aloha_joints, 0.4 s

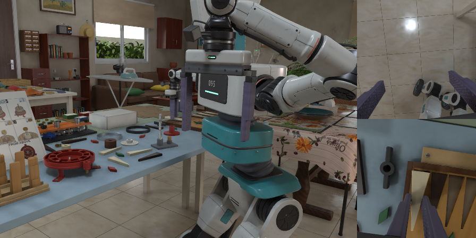R joints 92 127 -90 61 88 -92 -6, -14 -780 54, 0 1 -100, -86 -51 -1, 21. L joints 145 74 -114 101 -69 115 -117, 359 420 271, 0 0 -100, 56 -83 0, 128. Torso joints 290. Base. Camera 680 1008 427, -37 -91 -20, -93 37 3
[2.531, 1.288, -1.992, 1.767, -1.207, 2.014, -2.035, 1.00, 1.612, 2.213, -1.563, 1.068, 1.535, -1.603, -0.106, 0.17, 0.290, 0.000, 0.000, 0.000]

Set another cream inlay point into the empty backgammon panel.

[2.531, 1.288, -1.992, 1.768, -1.208, 2.014, -2.035, 1.00, 1.640, 2.218, -1.615, 1.068, 1.528, -1.561, -0.111, 0.09, 0.290, 0.000, 0.000, 0.000]
